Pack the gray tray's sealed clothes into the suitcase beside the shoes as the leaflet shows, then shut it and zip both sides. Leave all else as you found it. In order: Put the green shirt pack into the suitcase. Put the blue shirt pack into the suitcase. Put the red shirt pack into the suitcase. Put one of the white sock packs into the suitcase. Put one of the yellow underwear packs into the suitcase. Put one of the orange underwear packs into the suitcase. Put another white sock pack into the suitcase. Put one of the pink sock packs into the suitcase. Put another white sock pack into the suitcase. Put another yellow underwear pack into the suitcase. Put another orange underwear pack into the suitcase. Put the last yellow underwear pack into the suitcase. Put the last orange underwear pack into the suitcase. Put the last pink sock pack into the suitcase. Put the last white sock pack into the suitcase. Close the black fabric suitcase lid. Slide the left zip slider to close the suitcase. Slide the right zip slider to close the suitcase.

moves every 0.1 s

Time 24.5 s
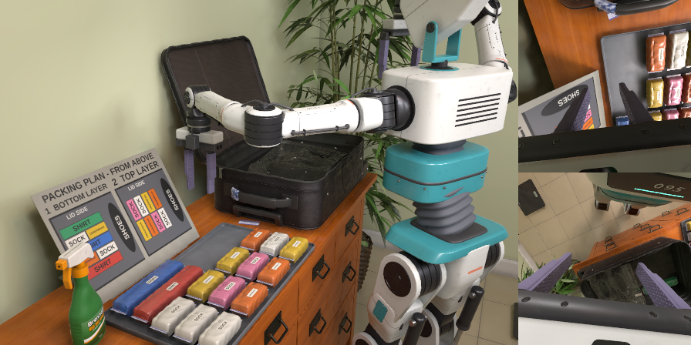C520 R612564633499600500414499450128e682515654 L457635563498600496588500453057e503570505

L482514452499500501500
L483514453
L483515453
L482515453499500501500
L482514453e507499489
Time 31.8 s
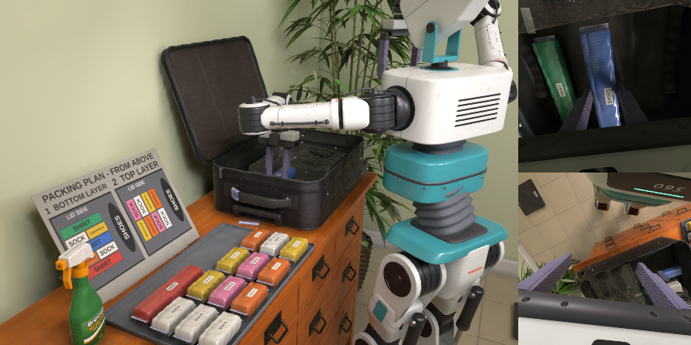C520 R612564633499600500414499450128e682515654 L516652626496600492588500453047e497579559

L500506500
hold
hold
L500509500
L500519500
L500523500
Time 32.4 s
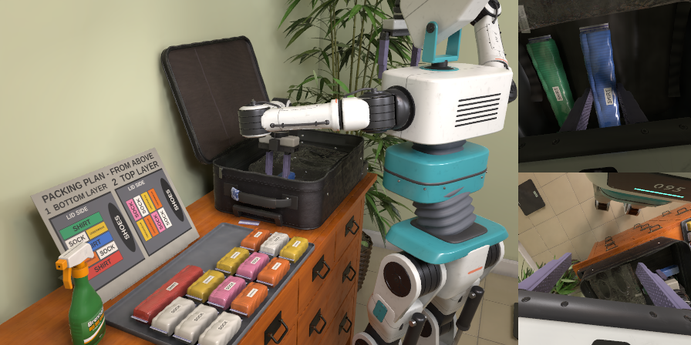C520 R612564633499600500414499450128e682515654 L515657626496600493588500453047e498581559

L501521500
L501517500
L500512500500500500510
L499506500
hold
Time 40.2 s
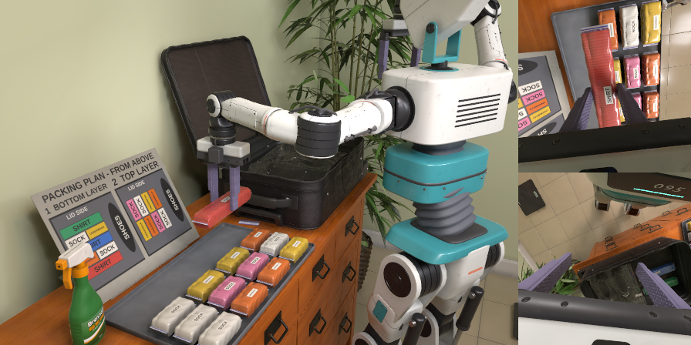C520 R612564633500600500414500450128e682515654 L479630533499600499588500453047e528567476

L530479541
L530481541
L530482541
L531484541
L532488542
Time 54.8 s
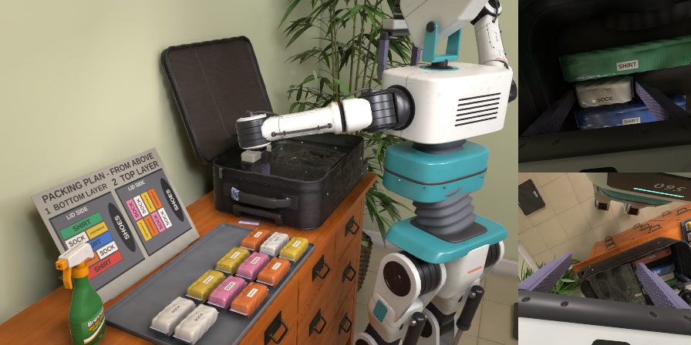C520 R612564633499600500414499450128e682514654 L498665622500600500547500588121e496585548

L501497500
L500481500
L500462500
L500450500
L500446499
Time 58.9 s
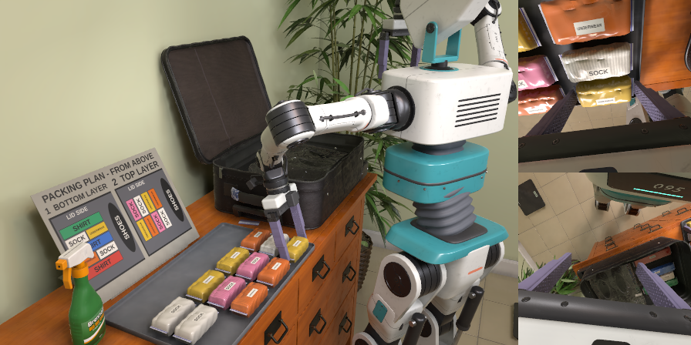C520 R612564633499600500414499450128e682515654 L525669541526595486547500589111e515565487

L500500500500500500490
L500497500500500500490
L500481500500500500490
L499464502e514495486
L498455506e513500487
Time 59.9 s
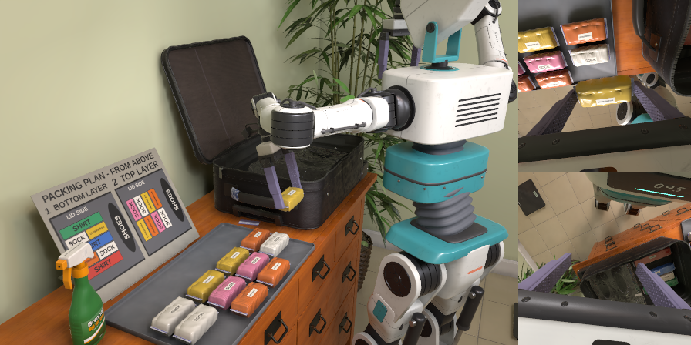C520 R612564633499600500414500450128e682515654 L521633553526596486546500589111e516566486

L492468539
L493477546
L495487550
L496495552
L496499553e478507552
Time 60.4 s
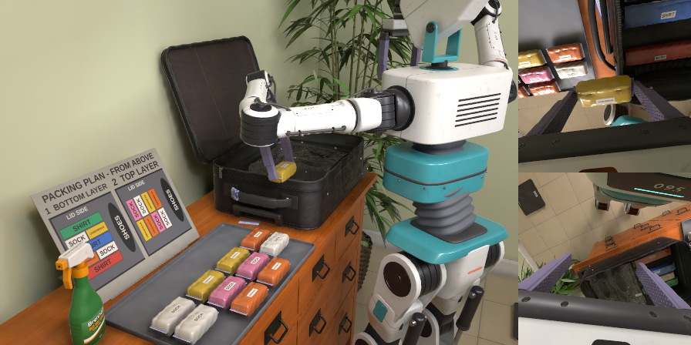C520 R612564633499600500414500450128e682515654 L518625578527595485547501588111e500571511

L497500553e483503552
L496500553e489504551
L496500553e492503551
L496501553e497503551
L496500553e500502550
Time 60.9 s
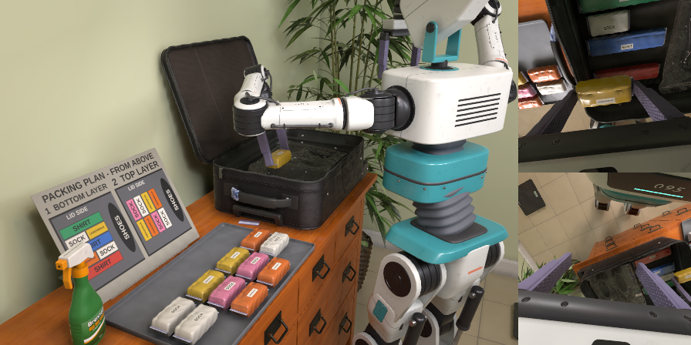C520 R612564633499600500414500450128e682515654 L516624607527595485547501588111e495573541

L497501552
L495501553
L495505553
L496512551
L496520548
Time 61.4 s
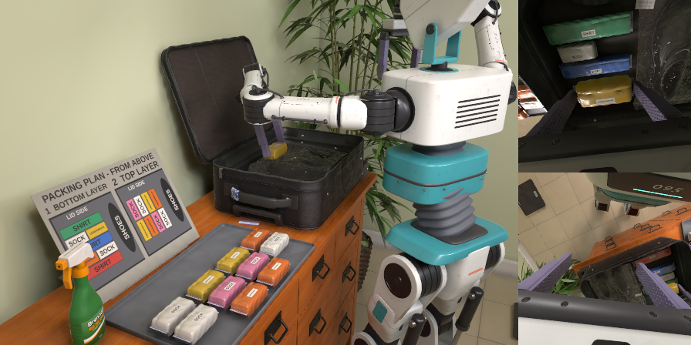C520 R612564633500600500414500450128e682515654 L514628636527595485547501588111e500574569

L496528543
L496538534
L496544525
L497543515
L498537507
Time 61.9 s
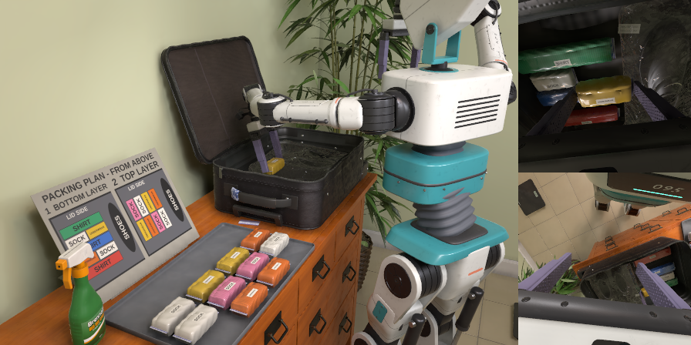C520 R612564634499600500414500450128e682515654 L514647650527595485547501588111e510580586

L498523502
hold
hold
hold
L500512499
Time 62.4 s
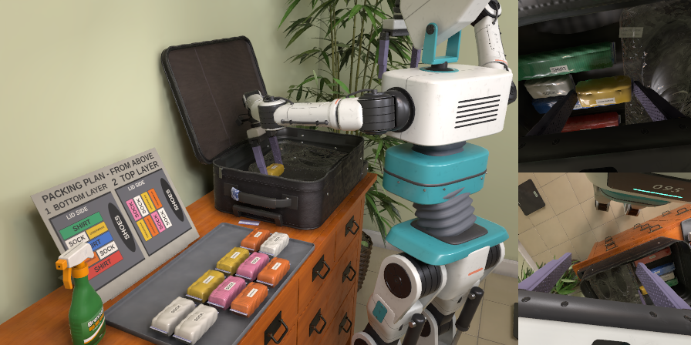C520 R612564633499600500414499450128e682515654 L513653650526596486547500589111e511583586

L500524499
L499527499
L498523498
L497516494
L496508491500500500510
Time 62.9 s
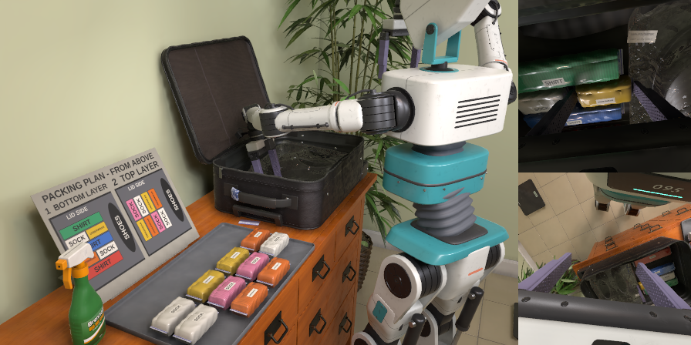C520 R612564634499600500414499450128e682515654 L512665648526595486547500588111e512588586

L497503494500500500507
hold
L500499500
L500496500
L500480500
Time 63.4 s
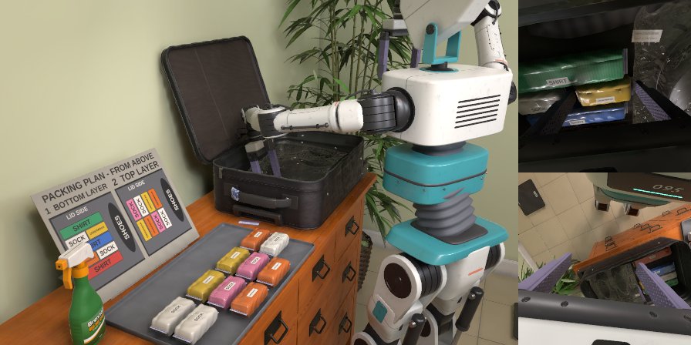C520 R612564633499600500414499450128e682515654 L512663647526595486547500588118e511588584

L500462500501500501500
L499451498501500502500
L498448494501500503500
L496449486501500503500
L494453476501500502500
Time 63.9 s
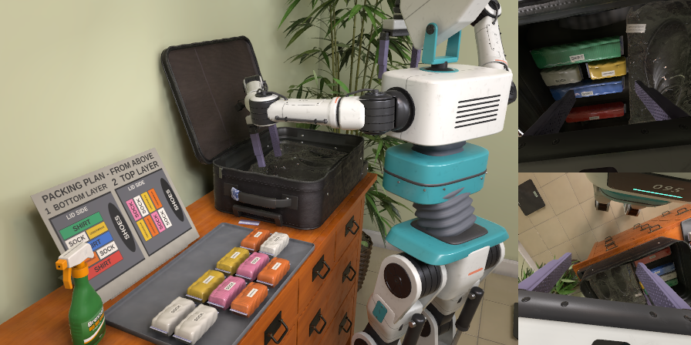C520 R612564634499600500414499450128e682515654 L510637643521597489546500589118e505577578

L492462465501500502500
L490471456501500503503
L489482450501500503500
L489490448501500502500
L489496446501500502500
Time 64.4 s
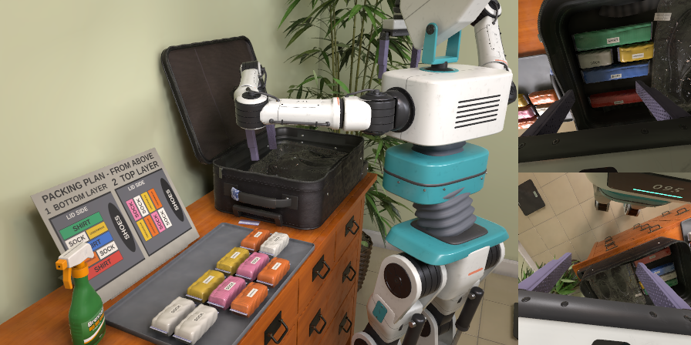C520 R612564633499600500414499450128e682515654 L505625621516598492546500589121e495572552

L488499446501500502500
L488501446501500502500
L488501446500501502500
L488501445500501503500
L488502446501500503500
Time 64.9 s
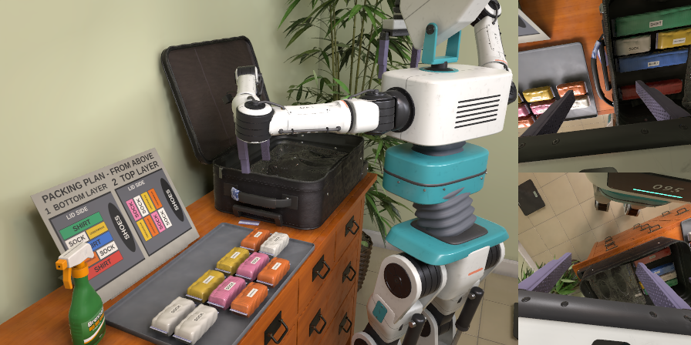C520 R612564633499600500414499450128e682515654 L498625588509599495547500588121e497572521

L489506447501500503500
L492513449501500502500
L497525454501500502500
L501536460501500503500
L505543468501500503500e524495468
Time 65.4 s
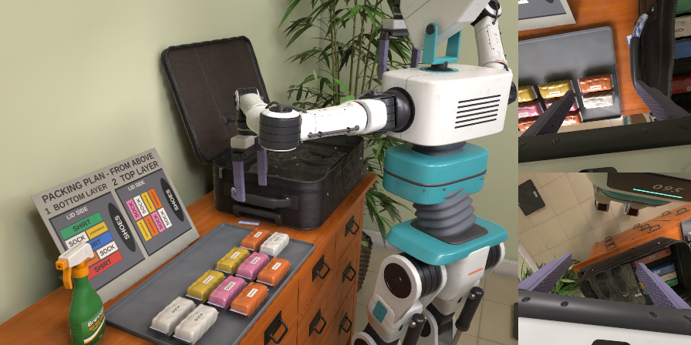C520 R612564633499600500414499450128e682515654 L495638563504600498547500588121e510569493

L507545475501500503500e519497478
L507541481501500503500e514497485
L507534485501500502500
L504519492
L501506497
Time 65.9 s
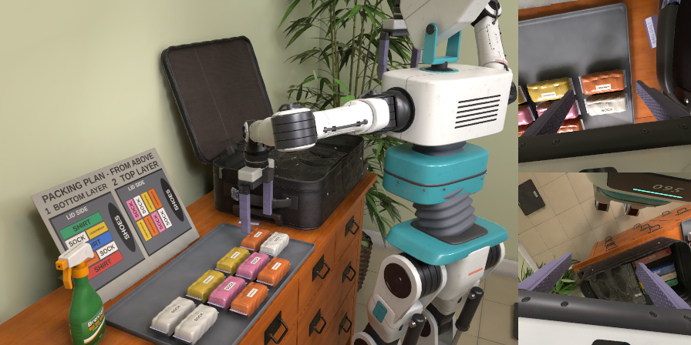C520 R612564633499600500414499450128e682515654 L498655555501600500547500588121e517567485

hold
hold
L499510500
L499521500
L500524500
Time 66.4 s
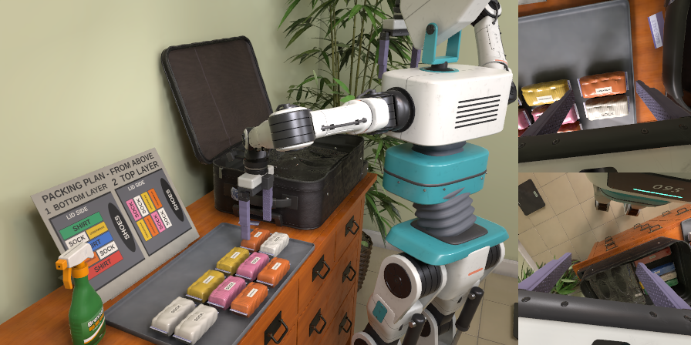C520 R612564633499600500414499450128e682515654 L498661555501600500547500588121e516567486

L499522500
L500520500
L500517500
L500510500
hold
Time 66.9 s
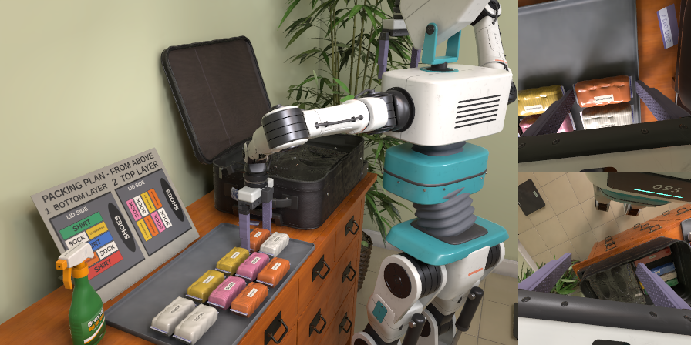C520 R612564633499600500414499450128e682515654 L498669555501600500547500588121e513568490

hold
L500499500500500501460
L500499501500500501460
L500500500500500500460
hold
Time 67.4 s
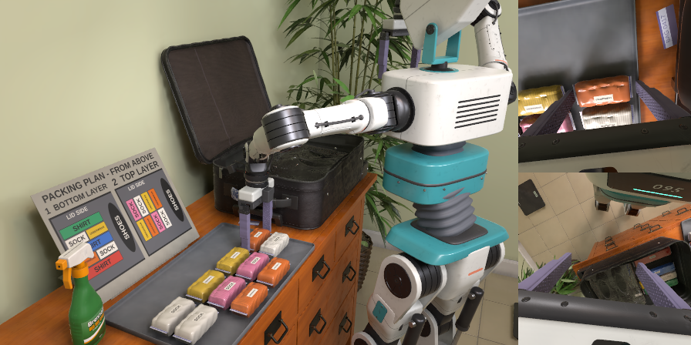C520 R612564633499600500414499450128e682515654 L498669555500600500547500588121e513568490

hold
hold
hold
hold
L500500501500500500460
L500500500500500500490
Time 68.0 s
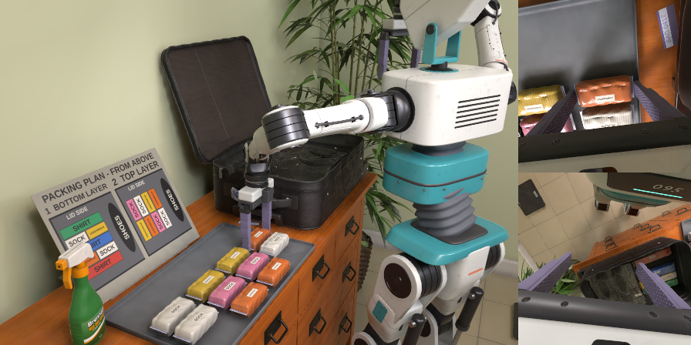C520 R612564633499600500414499450128e682515654 L498669555500600500547500588111e513568490

L500497500500500500490
L500482500500500500490
L500465501
L500455504e510501489
L501452508
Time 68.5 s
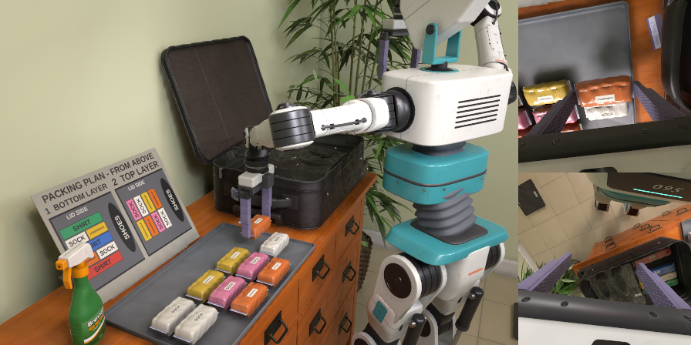C520 R612564633499600500414499450128e682515654 L498656555499600500547500588111e516567486

L501451512
L502452516
L505454521
L507458527
L512466534
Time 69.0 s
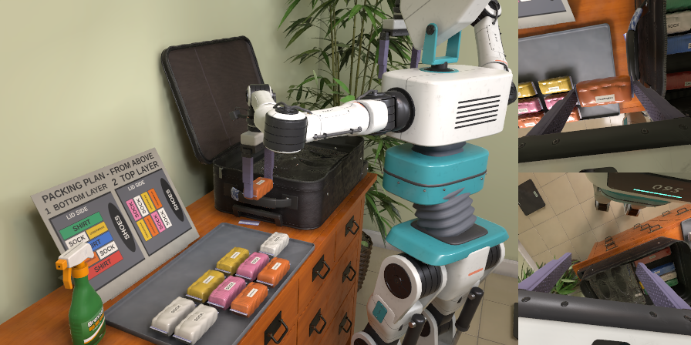C520 R612564633499600500414500450128e682515654 L500631565499600500547500588111e511569491

L516476540
L520487544
L523495545
Re500499500 L524499546e480502550
L523500546
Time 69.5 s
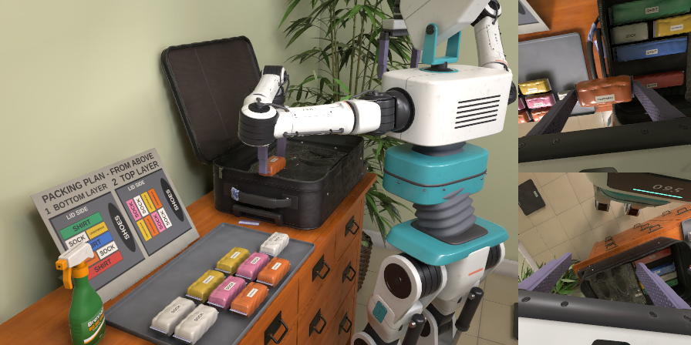C520 R612564633500600500414500450128e682515654 L510624586500600499547501588111e498572517

L523502546
L523507543
L518520534
L512534524
L506544512
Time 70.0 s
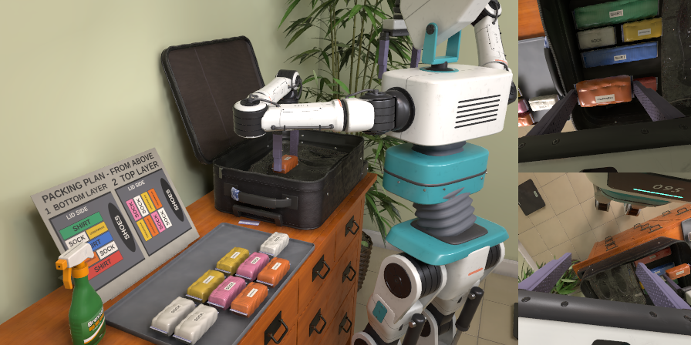C520 R612564634499600500414500450128e682515654 L522632609500600499547501588111e495575541

L501548503
L499544499e501511495
L499535499
L499519500
hold
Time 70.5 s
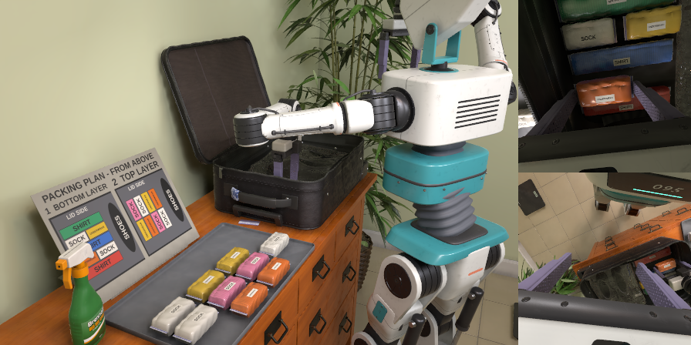C520 R612564633499600500414499450128e682515654 L522652610500600500547500588111e495581540

L500500499
hold
hold
hold
L500509500
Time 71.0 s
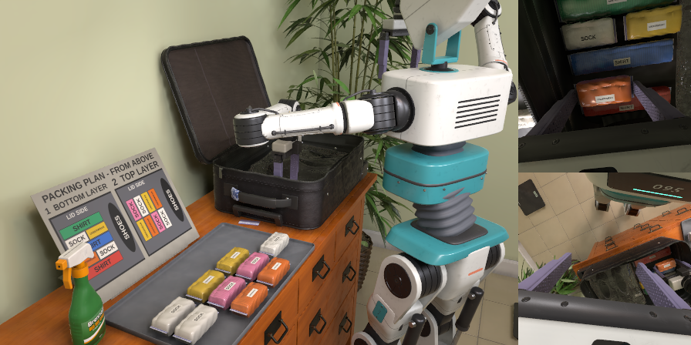C520 R612564633499600500414499450128e682515654 L522653610500600500547500588111e495581540

L500519500
L500523500
L501522500
L501518500
L500512500501500500510
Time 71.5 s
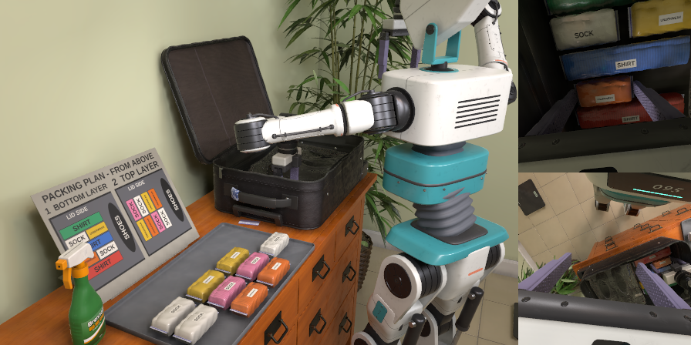C520 R612564633499600500414499450128e682515654 L523664610500600500547500588111e496585541

L500506500501500500507
hold
L500500500500500500500
L500497500
L500481501
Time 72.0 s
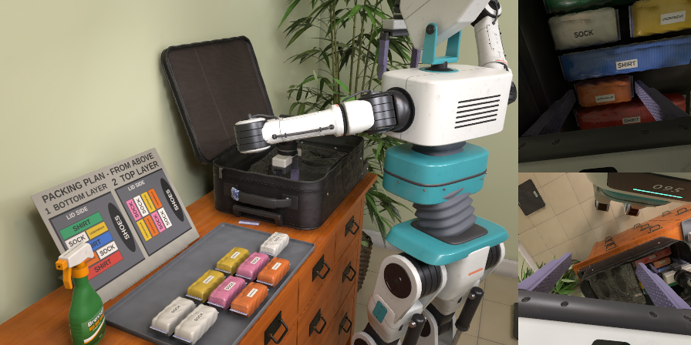C520 R612564633499600500414500450128e682515654 L523664610500600500547500588118e496586540

L500463501
L500452500
L500448499
L499447498e498481500
L498450494e499481499
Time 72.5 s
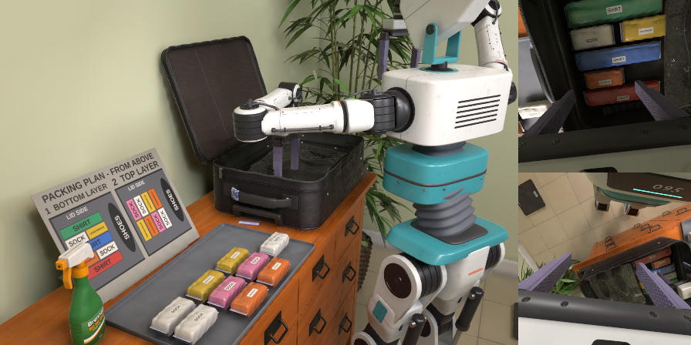C520 R612564633499600500414500450128e682515654 L522636609500600501547500588118e495577540

L493462479e500484481
L487477462
L484489452
L483497449
L483500449
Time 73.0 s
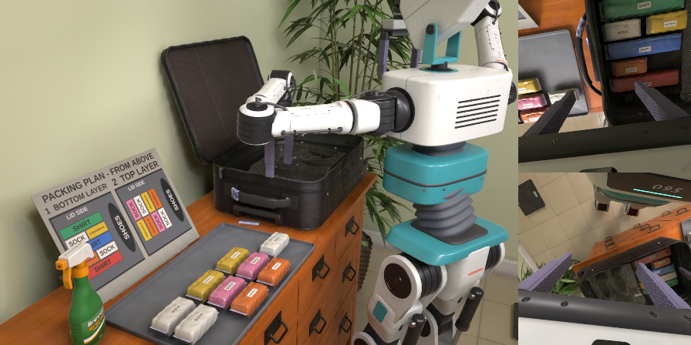C520 R612564633499600500414499450128e682515654 L515627590500600501547499588118e498572517

L483501450499500500503
L485505450
L487511450
L493522454
L498532460
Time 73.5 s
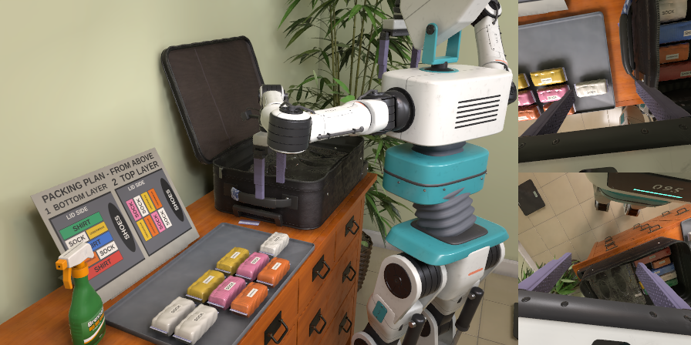C520 R612564633499600500414499450128e682515654 L508635561500600501547500588121e515568488

L503540467e528494474
L507543472e523495480
L508539478e516495488
L507531484
L504517491
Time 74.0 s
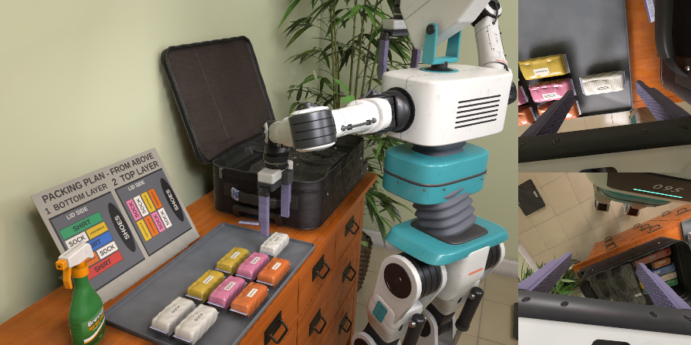C520 R612564633499600500414499450128e682515654 L511654548500600500547500588121e526565478

L501505497
hold
hold
L500511501
L500521501
L500524500
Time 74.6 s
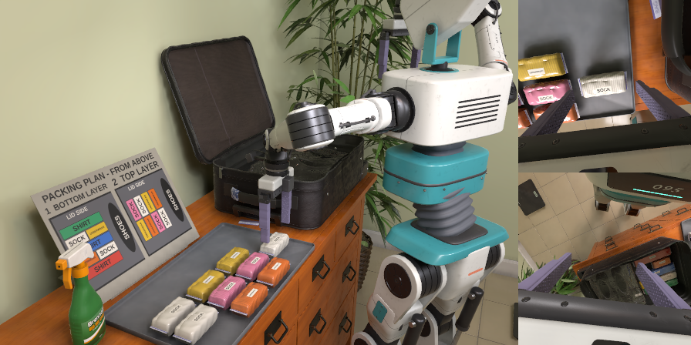C520 R612564633499600500414499450128e682515654 L511660548500600500547500588121e524564479

L500522500
L500519500
L499516500
L500510500
hold
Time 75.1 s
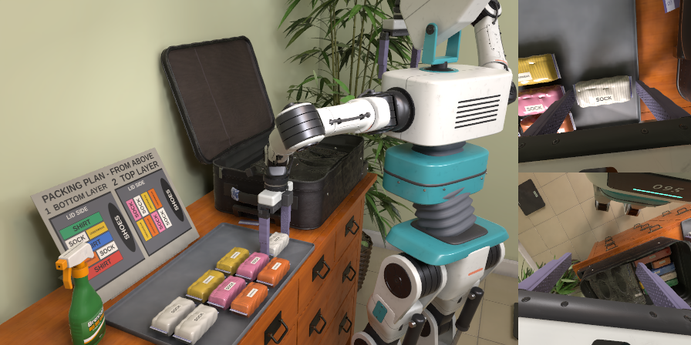C520 R612564633499600500414499450128e682515654 L511669548500600500547500588121e520565483

hold
L500499500500500500460
L500500500500500500460
L500500500500500500460
hold
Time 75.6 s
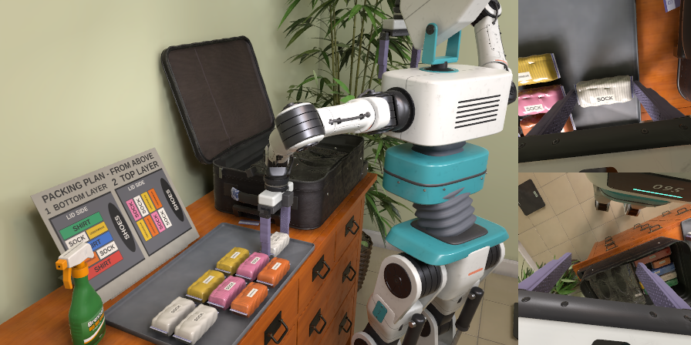C520 R612564633499600500414499450128e682515654 L511669548500600500547500588111e520565483

L500500500500500500490
L500500500500500500490
L500497500500500500490
L500482500
L499464501e515498488
L498454506e513502489
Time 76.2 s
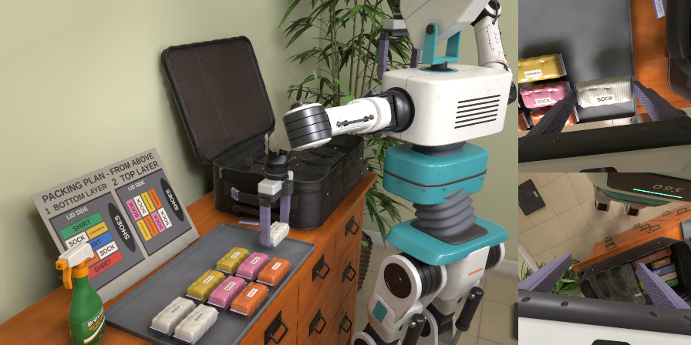C520 R612564633499600500414500450128e682515654 L511659548499600500547500588111e523564480

L496452511e504503496
L494452516e494506504
L493453520e485508512
L494455526
L497459531
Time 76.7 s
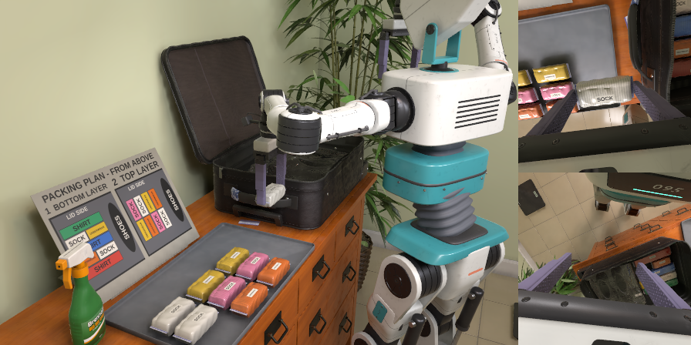C520 R612564633499600500414500450128e682515654 L508633559500600500547500588111e519567483

L502467538
L508475544
L514485547
L518494549
L519499549
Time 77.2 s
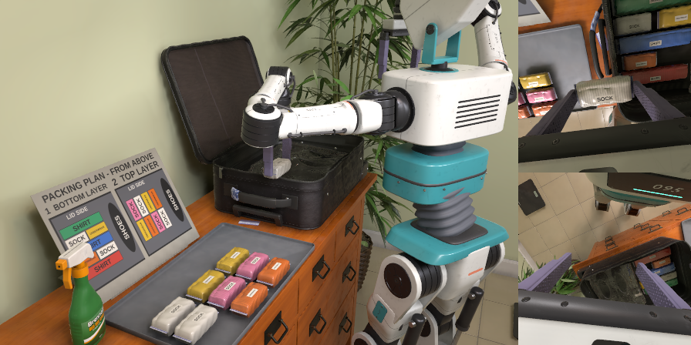C520 R612564633499600500414500450128e682515654 L515624584500600499547501588111e501571509

L519500549
L520500549e486502557
L520500549e491500556
L519501549
L519503548
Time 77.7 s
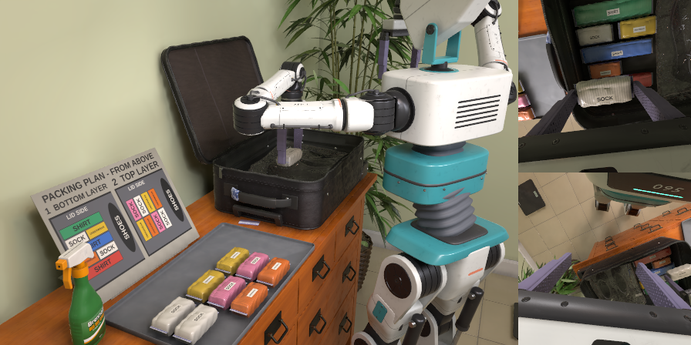C520 R612564633500600500414500450128e682515654 L526624610500600499547501588111e494573542

L519506547
L519512546
L517522543
L515530538
L511539529
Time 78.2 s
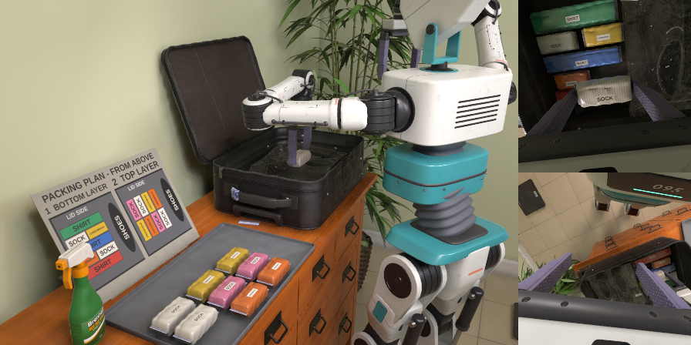C520 R612564634499600500414500450128e682515654 L536635633500600499547501588111e500577567

L507545520
L504543511
L501535504
L499520501
hold
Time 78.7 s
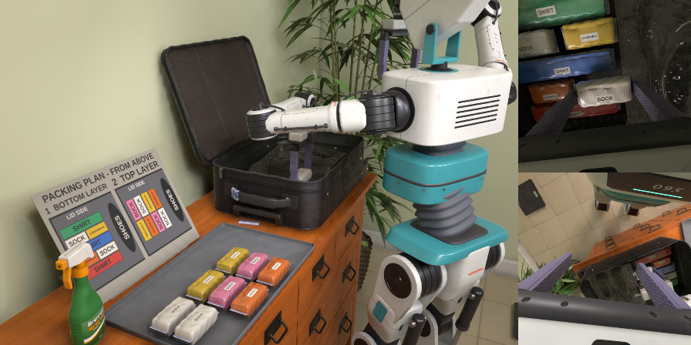C520 R612564633499600500414500450128e682515654 L537653638500600500547500588111e503586571

hold
hold
L500512499
L500523499
L500527499e501508498
L499524497
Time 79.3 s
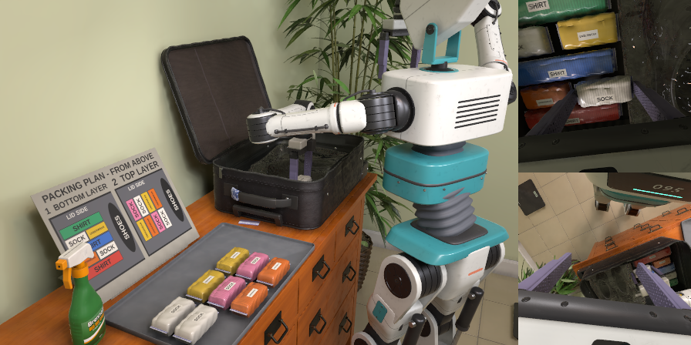C520 R612564633499600500414499450128e682515654 L537660637500600500547500588111e503589571

L497515494
L496507492500500500510
L497503494500500499507
hold
L500500500
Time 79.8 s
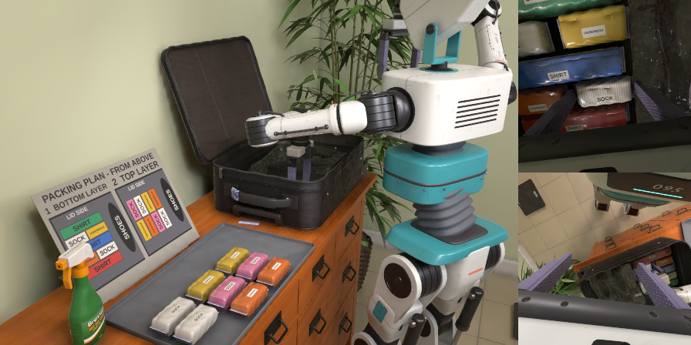C520 R612564633499600500414499450128e682515654 L536665635500600500547500588116e502590568

L500497500
L500481500
L500463499
L498453496
L496450491
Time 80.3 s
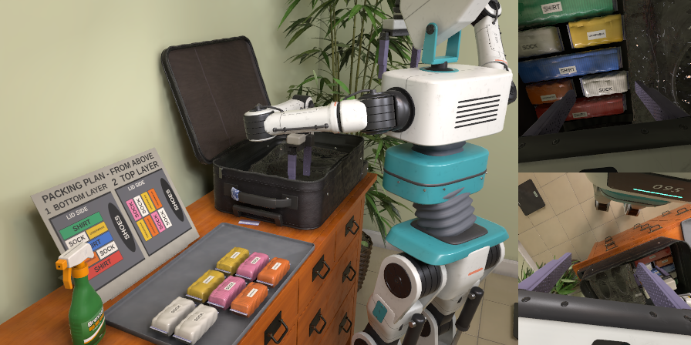C520 R612564633499600500414499450128e682515654 L535651634500600500547500588118e501585567

L493453481
L489458472
L485468463
L482477456
L481486452
